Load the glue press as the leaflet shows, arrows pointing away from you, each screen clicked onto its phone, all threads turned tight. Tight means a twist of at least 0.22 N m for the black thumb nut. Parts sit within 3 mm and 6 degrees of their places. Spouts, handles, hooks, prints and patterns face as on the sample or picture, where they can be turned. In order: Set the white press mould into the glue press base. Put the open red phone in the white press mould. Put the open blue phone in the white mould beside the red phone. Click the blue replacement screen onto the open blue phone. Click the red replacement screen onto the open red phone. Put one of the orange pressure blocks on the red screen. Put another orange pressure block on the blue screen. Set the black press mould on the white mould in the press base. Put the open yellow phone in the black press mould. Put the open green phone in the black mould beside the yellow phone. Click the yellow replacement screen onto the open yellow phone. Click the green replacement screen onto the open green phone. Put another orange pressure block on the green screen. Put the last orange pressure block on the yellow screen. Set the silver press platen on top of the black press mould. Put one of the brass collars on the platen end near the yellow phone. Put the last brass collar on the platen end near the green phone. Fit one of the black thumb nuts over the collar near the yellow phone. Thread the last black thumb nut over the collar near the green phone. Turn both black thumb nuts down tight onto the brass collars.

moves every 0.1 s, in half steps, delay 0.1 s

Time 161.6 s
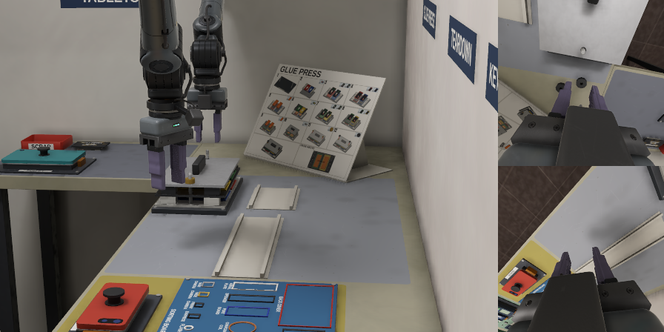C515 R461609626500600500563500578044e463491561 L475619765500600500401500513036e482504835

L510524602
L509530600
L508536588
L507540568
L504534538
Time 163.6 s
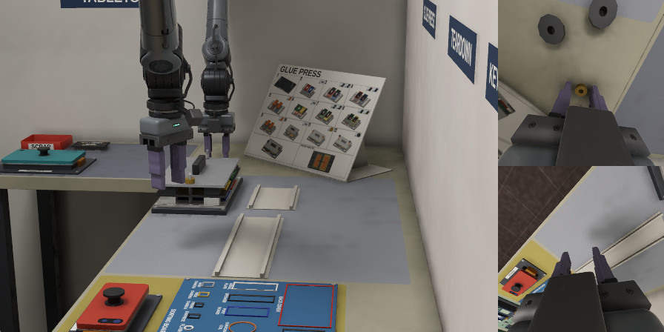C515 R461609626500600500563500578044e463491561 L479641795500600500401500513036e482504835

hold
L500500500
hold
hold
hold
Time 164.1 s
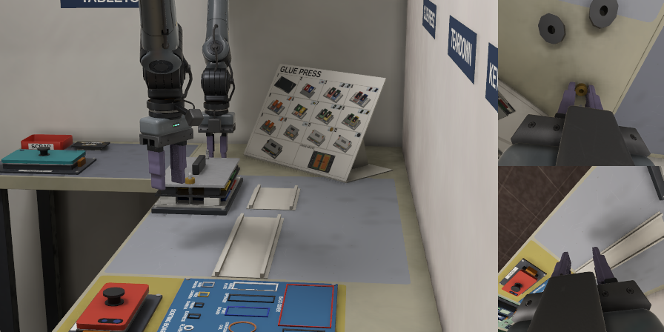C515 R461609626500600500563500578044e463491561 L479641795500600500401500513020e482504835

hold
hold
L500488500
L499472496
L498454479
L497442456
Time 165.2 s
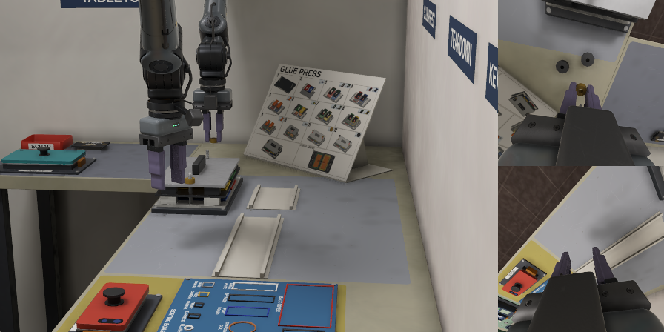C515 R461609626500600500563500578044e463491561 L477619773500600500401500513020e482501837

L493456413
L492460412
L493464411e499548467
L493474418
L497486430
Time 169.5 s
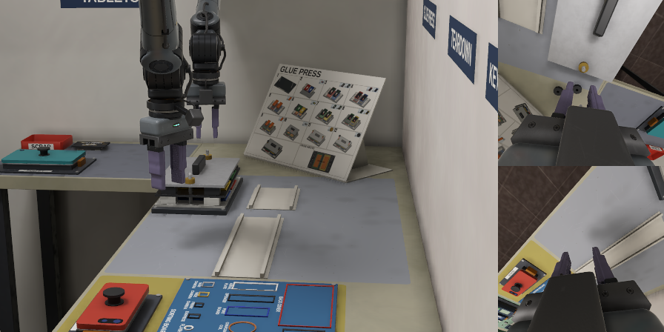C515 R461609626500600500563500578044e464491561 L474616755500600500402500479030e476512830

L499546553500432500500
L498550552500436500500
L497552543500456500500e490502499
L499552532500476500500e497510492
L501540516500490500500
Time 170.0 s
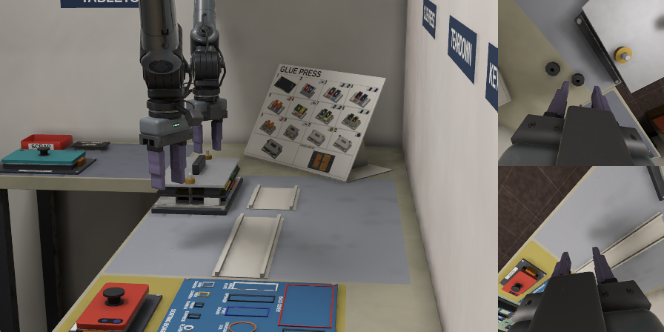C515 R461609626500600500563500578044e463491561 L474630766500600500420500440045e472510831

L499526506
hold
L500502500
L500500500
hold
L500502500
L500508500
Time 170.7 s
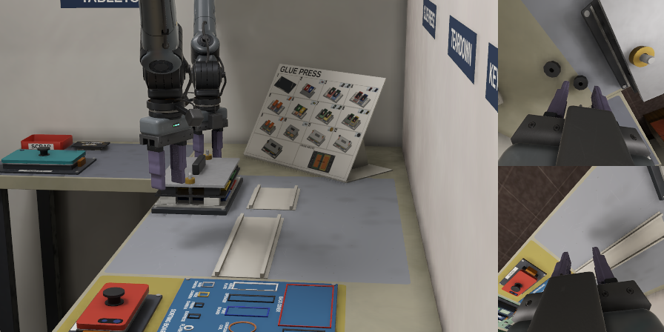C515 R461609626500600500563500578044e464491561 L474633767500600500420500440045e471512829

L500516500
L500526500
L501532502500502500500
L502526499
L500516500
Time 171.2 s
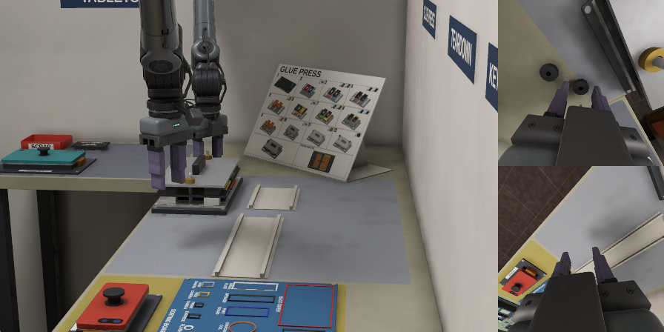C515 R461609626500600500563500578044e464491561 L474639767500600500420500441045e470516826

L500508500
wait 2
L501500502500500500460
L500500500500500500460
L500500500500500500460
hold
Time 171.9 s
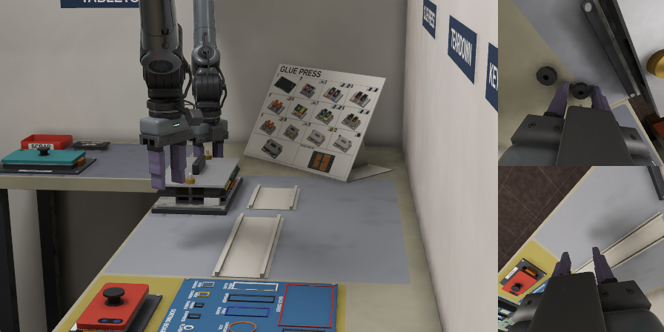C515 R461609626500600500563500578044e464491561 L474640767500600500419500441042e470516826

L498500501500500500460
L498500501500500500470
L500500500
hold
hold
hold
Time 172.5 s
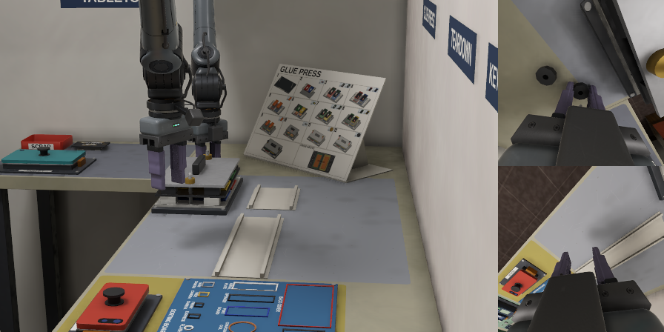C515 R461609626500600500563500578044e464491561 L474640767500600500420500441029e470516826

L500500500
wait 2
L500486500
L499468498
L498442487
L498422472500498500500
L496420450500490500500
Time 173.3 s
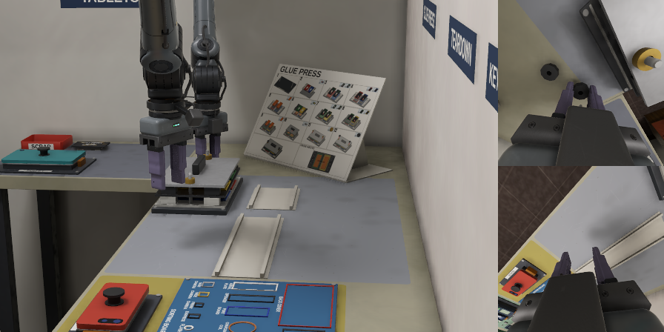C515 R461609626500600500563500578044e464491561 L474628764500600500420500440029e471511830

L495426431500484500500
L493438413500480500500
L493448406502476499500
L491458403502474499500
L494464401500474500500
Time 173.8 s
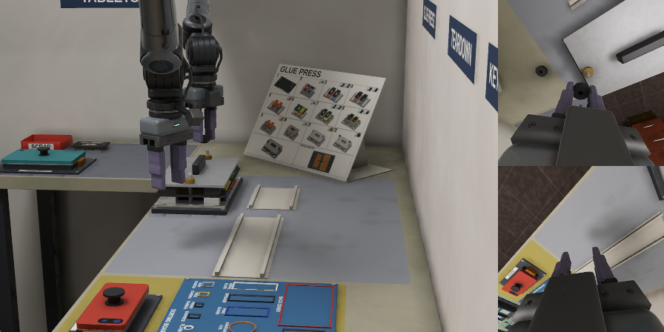C515 R461609626500600500563500578044e464491561 L471612741500600500434500425029e468520822

L494470398499474498500
L493474396500474500500
L494478398500474500500
L489480397500474500500
L491484396500474500500
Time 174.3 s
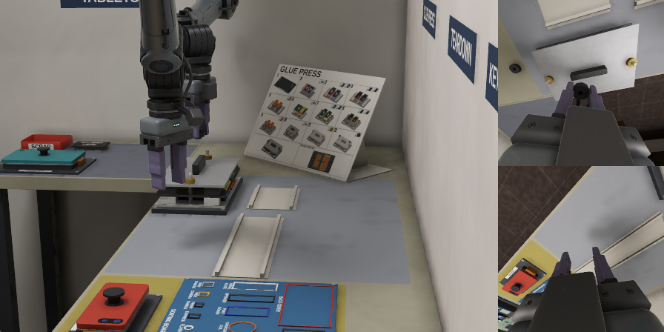C515 R461609626500600500563500578044e464491561 L470605715500600500452500412029e486538796

L491490396501476502500
L489502404500484500500
L494514420500490500500
L497520452
L497522481
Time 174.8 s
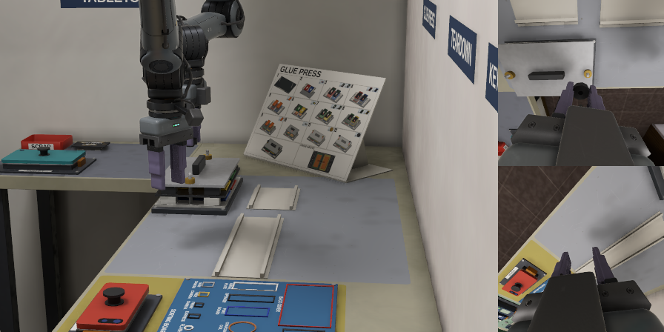C515 R461609626500600500563500578044e464491561 L467605690500600501467501406029e481544773

L499516498
hold
hold
hold
hold
L503514501
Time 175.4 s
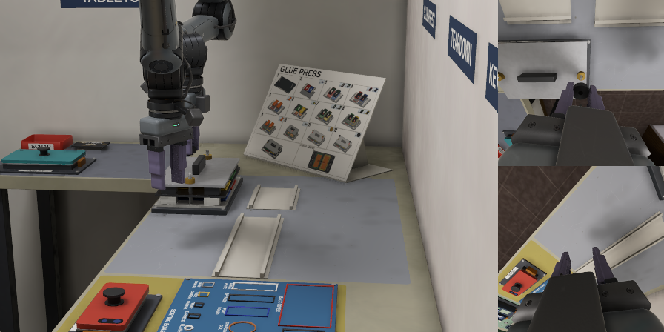C515 R461609626500600500563500578044e464491561 L467608689500600500467500406029e479544773

L503528501
L500540500
L499544498497500499500
L500536500
L501524502
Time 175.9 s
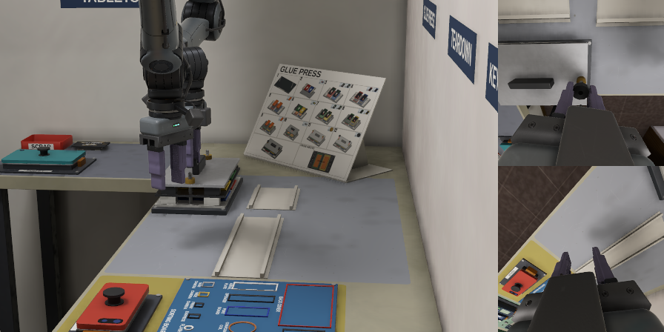C515 R461609626500600500563500578044e464491561 L467617689500600500467500406029e469544774

L502516499
L500512500
hold
L500504500
hold
hold
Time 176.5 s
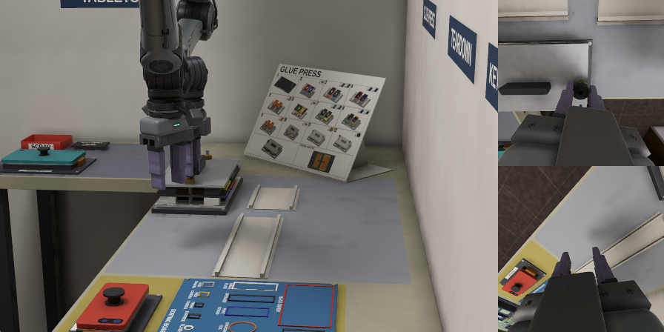C515 R461609626500600500563500578044e464491561 L467620689500600500467500406029e467544773

L502504499500520500500
L502504499500542500500
L502504499500560500500
L502504499500574500500
L502504499500582500500
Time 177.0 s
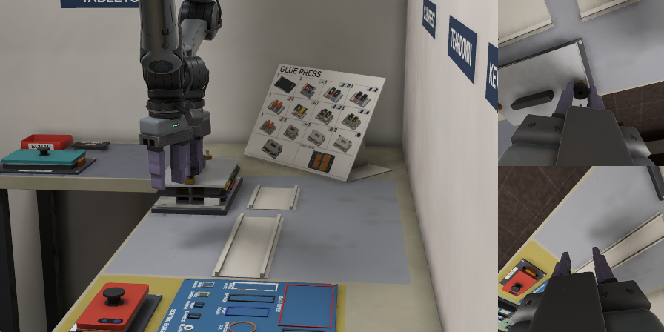C515 R461609626500600500563500578044e464491561 L467620689500600500431500428029e471544775

L499504498500584500500
L499504498500584500500
L499504498500582500500
L499504498500568500500
L500504500500550500514
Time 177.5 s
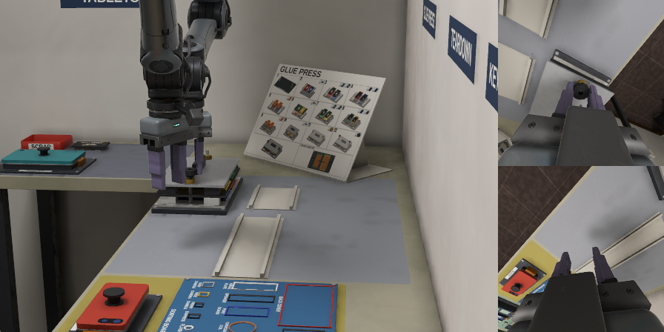C515 R461609626500600500563500578044e464491561 L467620689500600500400500494029e476544776

L500504500500528500500
hold
hold
hold
hold
R500500514500498500500 L501484502
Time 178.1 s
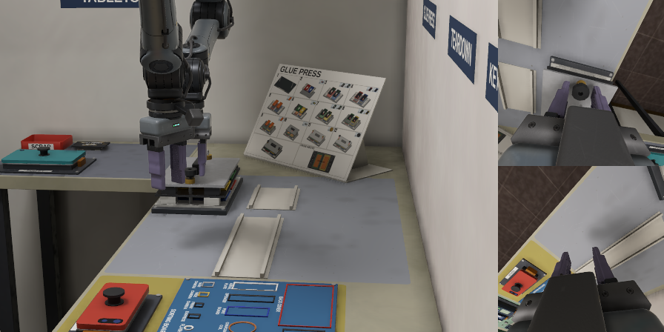C515 R461609626500600500563500578044e464491561 L467621689500600500400500506043e477544776

R503498529500492500500 L504468509
R504498545500472500500 L510458537500498500500
R506498556500452500500 L517456565500492500500
R505500562500430500500 L521468589502482499500
R504498560500414500500e555544533 L523486600500474500500
